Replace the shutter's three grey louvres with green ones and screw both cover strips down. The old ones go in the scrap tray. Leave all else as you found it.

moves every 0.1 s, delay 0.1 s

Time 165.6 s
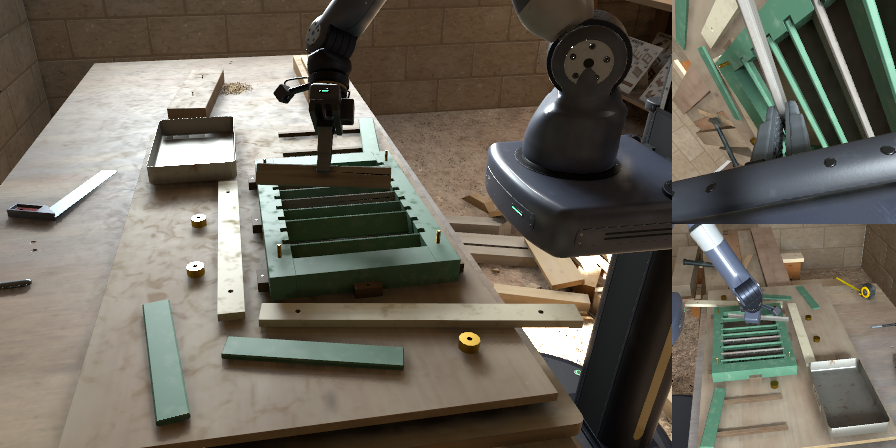C529 R490596471490576436512565575006e539481494

R459499536500518501500
R459499535500519501500
R458499537500519500500
R458498537500519500500
R458498537500519501500
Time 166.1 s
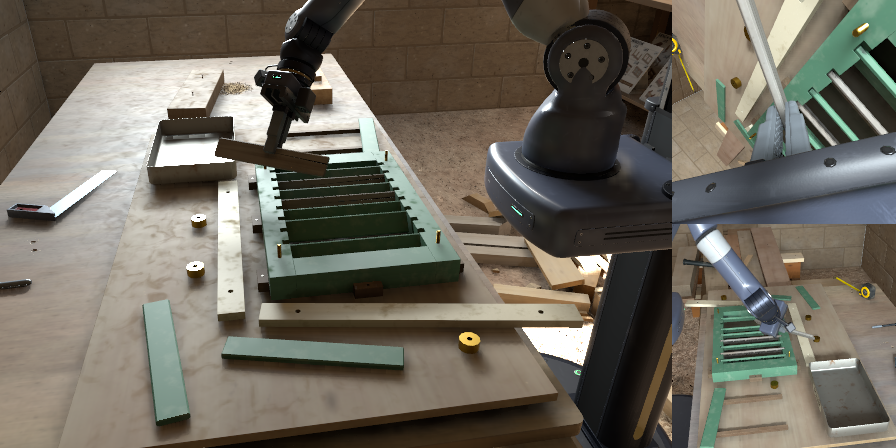C529 R467595491469576443537565566006e535488501

R458499537500519501500
R459499537500519501500
R458499538500520501500
R459498537500519501500
R460498537501519501500
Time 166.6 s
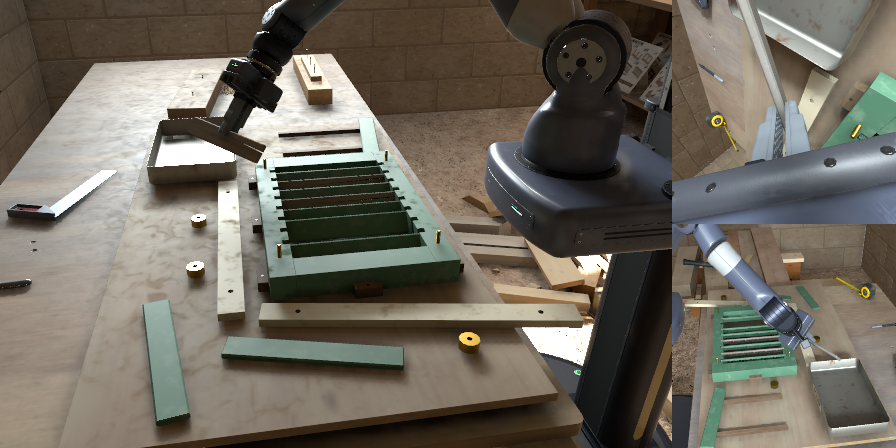C529 R444595511450575456557566549006e529497507

R459499538501519501500
R459499538500519501500
R459498538500519501500
R461499538501519501500
R463507535501518501500
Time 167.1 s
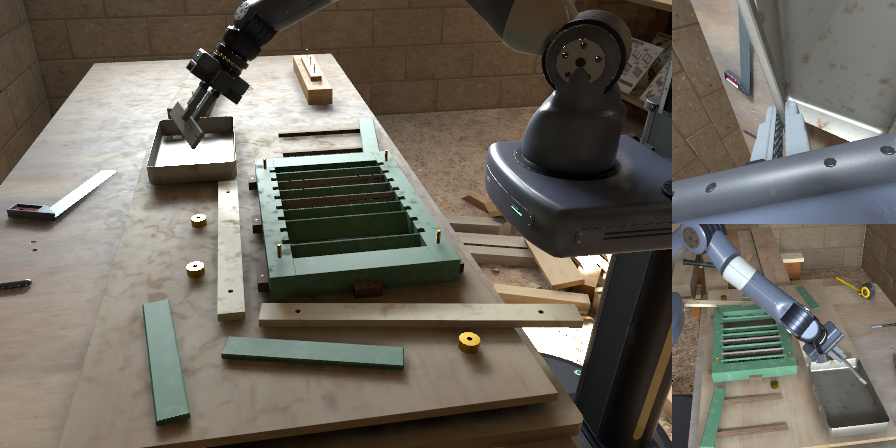C529 R422594531438575476570567526006e522511511

R468518531500516501500
R480533518500510501500
R493542506501504501500
R500537500
R501525499501500500515
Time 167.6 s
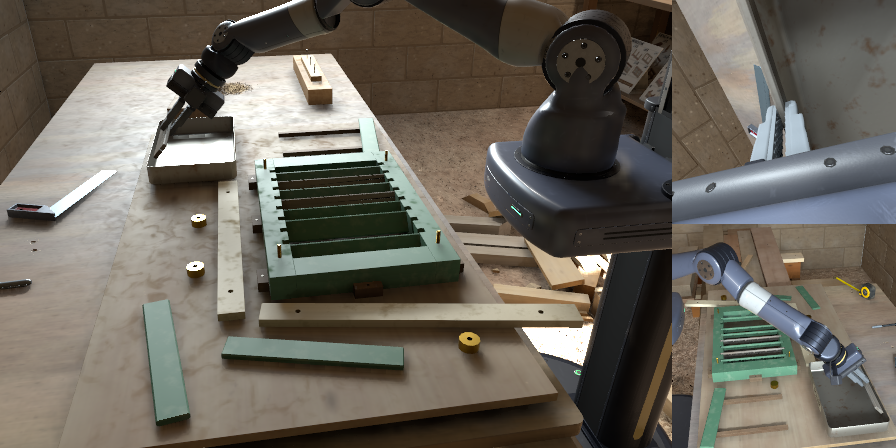C529 R410610542434574488573567513006e516530513

R501512499
hold
hold
hold
hold
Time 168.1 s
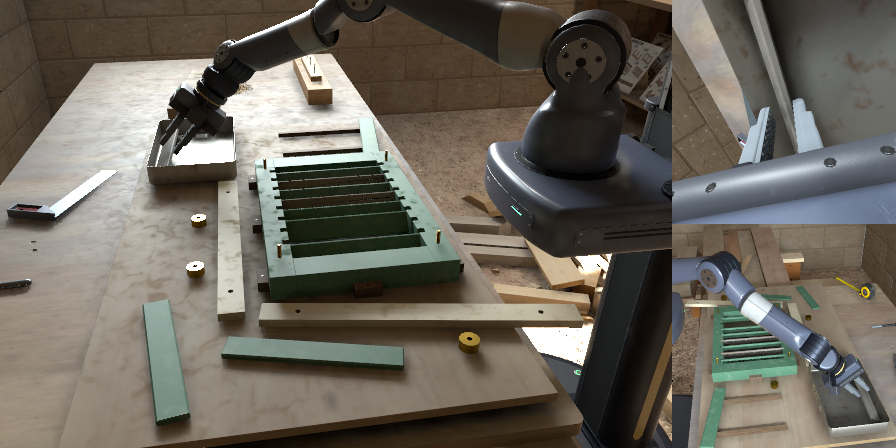C529 R410614542434574489573567513021e516532513

hold
hold
R501499499
hold
hold
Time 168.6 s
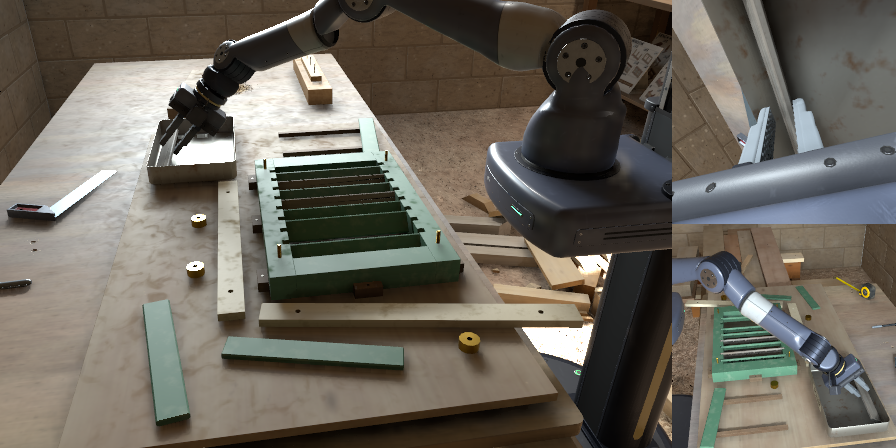C529 R410614542434574489573567513021e516532513

hold
R510495500
R519489502500499500534
R517472501503497499500
R511460496506494497500
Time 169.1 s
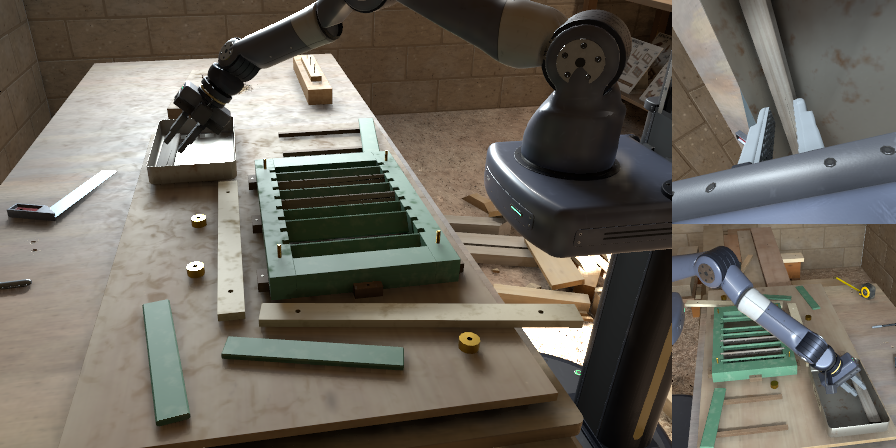C529 R415611542434575488573567514031e518523514

R514464480507492495500
R521476465508491494500
R525489455508491495500
R527496452507492495500
R528500452506492495500
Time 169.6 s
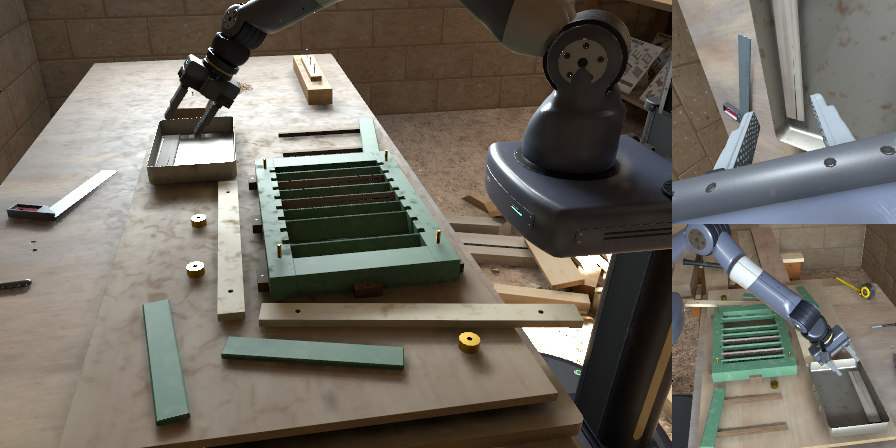C529 R425598527442581490575557534055e523502503

R528500453506492495500
R528500452506492495500
R527499453506492496500
R527500452505491496500
R527500453505491495500
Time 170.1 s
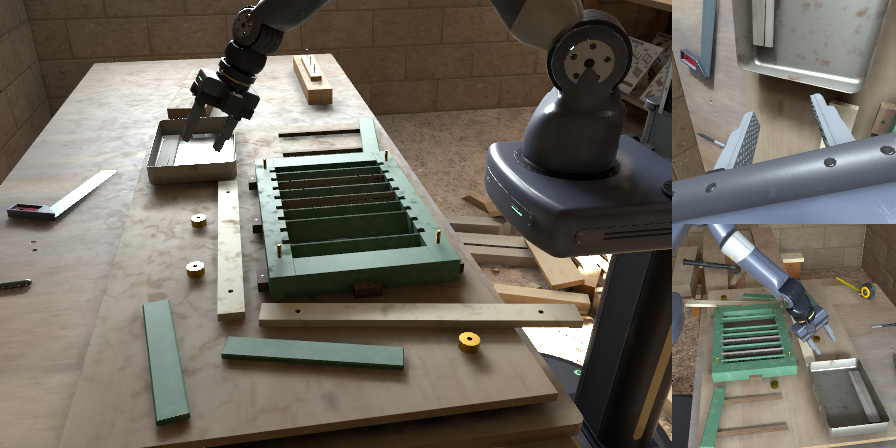C529 R439599501450586492572546551055e529489489

R527500453505491495500
R527499453505492495500
R527500454505492495500
R527500454504491495500
R527500453504491495500
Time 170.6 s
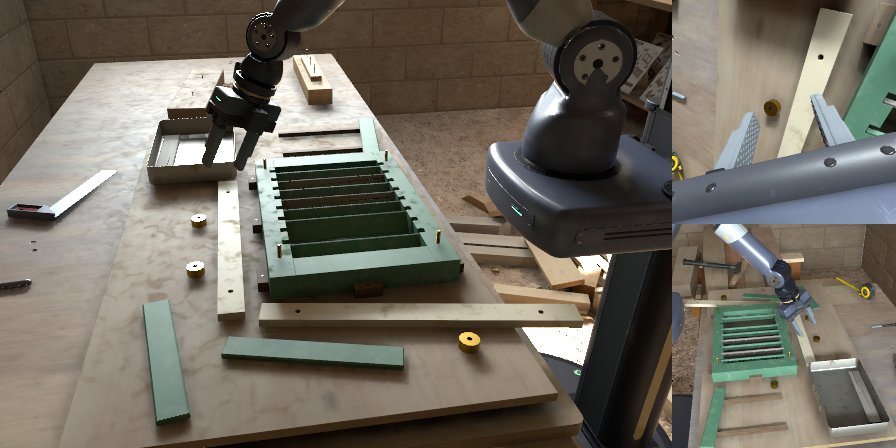C529 R454599476459591494567534566055e534482475

R527500454504491495500
R527500454504491495500
R527499454504491495500
R527500454504491495500
R527500453503491495500
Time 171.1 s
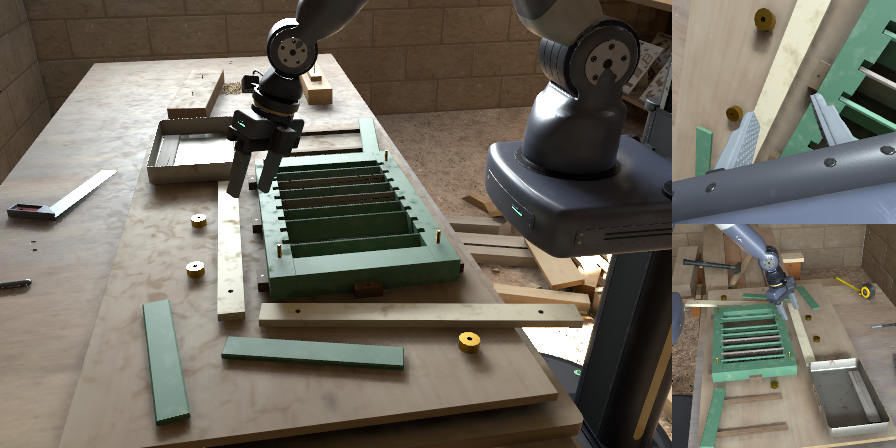C529 R468599450469595495557523579055e540478461

R527500453503491495500
R528500454503491495500
R527500454503491495500
R526499454502490495500
R527499454502490495500
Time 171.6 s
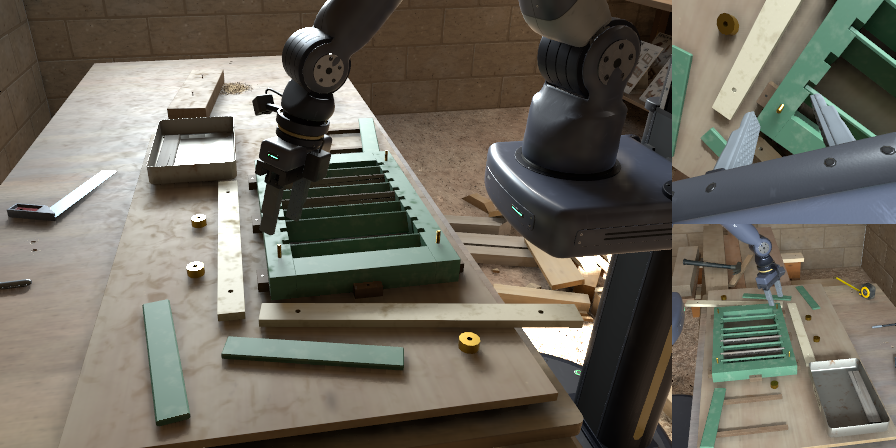C529 R483599425478598497544513589055e545477448

R527500454502491495500
R527500454502491494500
R526500454502491494500
R527500453502490495500
R527503455501490495500
